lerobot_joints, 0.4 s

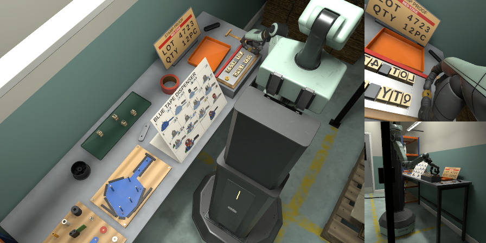R joints -26 22 92 26 -87 -42, 561 348 937, 0 0 -100, 29 96 0, 5, tips 19 39 128, 27 73 130, 8 54 76, -14 51 68. Torso joints 708. Base. Camera -636 -61 2296, 40 30 -87, 56 -83 -2
{"j1.pos": -25.8, "j2.pos": 22.1, "j3.pos": 92.2, "j4.pos": 26.4, "j5.pos": -87.3, "j6.pos": -42.0, "grip.pos": 5, "thumb_x.pos": 18.8, "thumb_y.pos": 38.8, "thumb_z.pos": 128.3, "index_x.pos": 26.9, "index_y.pos": 73.0, "index_z.pos": 130.1, "middle_x.pos": 8.3, "middle_y.pos": 53.6, "middle_z.pos": 76.1, "ring_x.pos": -13.5, "ring_y.pos": 51.1, "ring_z.pos": 67.7, "t1.pos": 707.5, "forward.pos": 0.0, "left.pos": 0.0, "turn_left.pos": 0.0}

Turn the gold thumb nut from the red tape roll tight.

{"j1.pos": -25.9, "j2.pos": 22.2, "j3.pos": 92.0, "j4.pos": 25.9, "j5.pos": -87.2, "j6.pos": -41.7, "grip.pos": 3, "thumb_x.pos": 18.0, "thumb_y.pos": 38.6, "thumb_z.pos": 128.4, "index_x.pos": 27.4, "index_y.pos": 73.0, "index_z.pos": 130.1, "middle_x.pos": 8.3, "middle_y.pos": 53.4, "middle_z.pos": 76.6, "ring_x.pos": -13.5, "ring_y.pos": 50.9, "ring_z.pos": 67.7, "t1.pos": 707.3, "forward.pos": 0.2, "left.pos": 0.0, "turn_left.pos": 0.0}
